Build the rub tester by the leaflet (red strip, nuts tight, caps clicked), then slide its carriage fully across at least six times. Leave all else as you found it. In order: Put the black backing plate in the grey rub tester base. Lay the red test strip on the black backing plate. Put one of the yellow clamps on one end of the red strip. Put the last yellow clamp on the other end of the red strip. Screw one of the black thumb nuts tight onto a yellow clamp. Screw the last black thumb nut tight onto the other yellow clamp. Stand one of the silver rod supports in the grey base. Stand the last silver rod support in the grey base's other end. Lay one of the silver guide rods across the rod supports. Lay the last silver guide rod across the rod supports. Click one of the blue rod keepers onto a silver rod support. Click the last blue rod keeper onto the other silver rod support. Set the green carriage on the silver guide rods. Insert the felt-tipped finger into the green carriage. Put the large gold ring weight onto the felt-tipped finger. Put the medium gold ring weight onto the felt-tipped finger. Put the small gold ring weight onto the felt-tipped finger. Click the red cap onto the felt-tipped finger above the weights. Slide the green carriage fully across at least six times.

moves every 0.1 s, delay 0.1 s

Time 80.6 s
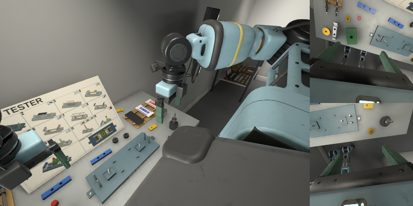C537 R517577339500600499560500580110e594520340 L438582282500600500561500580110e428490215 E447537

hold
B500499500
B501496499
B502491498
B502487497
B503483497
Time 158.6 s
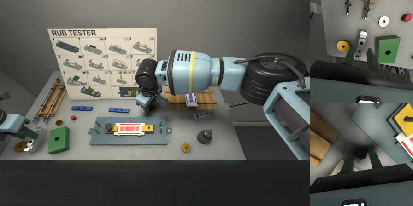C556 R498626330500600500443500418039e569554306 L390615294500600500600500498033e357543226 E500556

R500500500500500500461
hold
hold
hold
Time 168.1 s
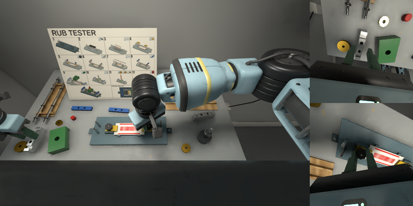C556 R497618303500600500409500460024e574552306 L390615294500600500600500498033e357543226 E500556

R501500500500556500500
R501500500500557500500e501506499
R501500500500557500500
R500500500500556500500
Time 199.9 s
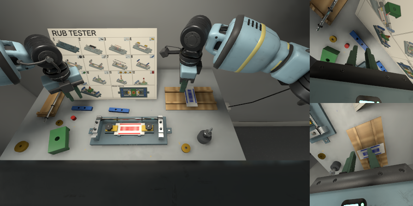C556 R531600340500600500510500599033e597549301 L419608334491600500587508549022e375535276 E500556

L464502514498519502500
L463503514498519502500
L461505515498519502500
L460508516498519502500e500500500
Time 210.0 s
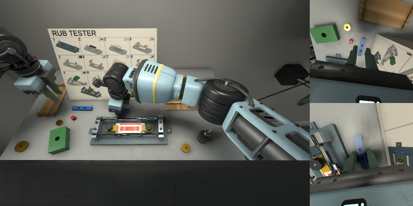C556 R462627328478598501508501600018e545567300 L409600329500600500504500600022e367535265 E500556

hold
R500499500
R502491500500503500500e503493504
R505482498500508499500e508489507
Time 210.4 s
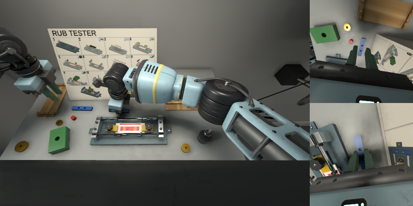C556 R462625328478598501509501600017e546566301 L409600329500600500503500600022e367535265 E500556

R515473494499518498500e518488509
R526469490498527497500e527488509
R535469487498533497500
R539475484499536497500
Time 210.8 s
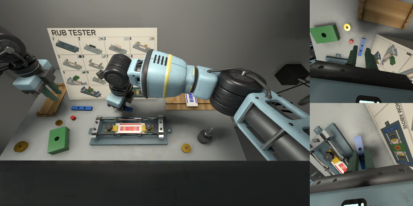C556 R472613323483598507544501590017e557561304 L409600329500600500503500600022e367535264 E500556

R540482482499537498500
R541489480500538498500
R543493477501538499500e533502499
R543493476502538500500
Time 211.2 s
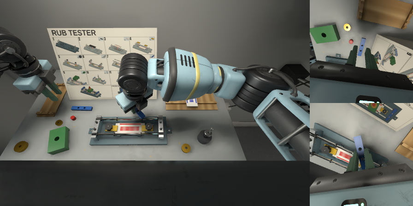C556 R489607315491599514584500554017e571561304 L409600329500600500503500600022e367535264 E500556

R544494475502537500500
R543497476502535501500e530501495
R534503481502527501500e525494497
R523507487502518501500e516497497
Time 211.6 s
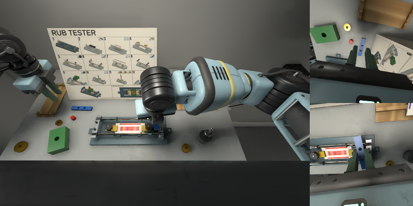C556 R505605306497598520599500512017e581562303 L409600329500600500503500600022e367535264 E500556

R511507493501510500500e507502498
hold
hold
hold
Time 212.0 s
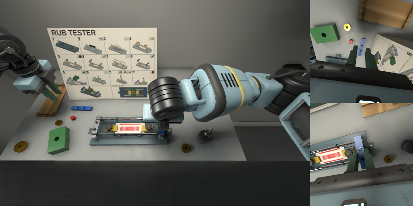C556 R509608304500598521600500500017e585561302 L409600329500600500503500600022e367535264 E500556

R500503500499499500500
R500506500499498500500
R500507500
R500507500
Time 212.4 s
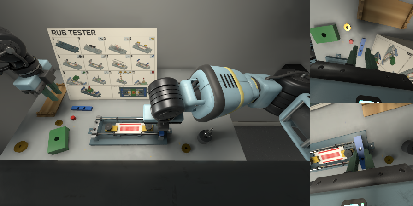C556 R509609304499598520600500502017e586562302 L409600329500600500503500600022e367535264 E500556

R500509500
R500510500
R500510500
R500510500
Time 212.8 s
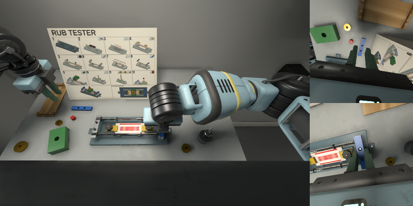C556 R509613304500598520600500501017e586564301 L409600329500600500503500600022e367535264 E500556

R500512500
R501515500
R501515500
hold
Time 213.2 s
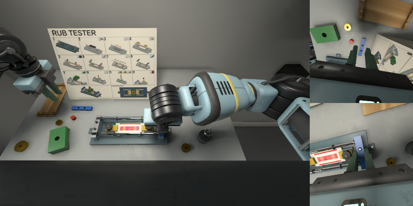C556 R509614304499598522600501501017e586565302 L409600329500600500503500600022e367535265 E500556

hold
R500515500
R500514500
R500509500
R500503500
R500500500
R500498500
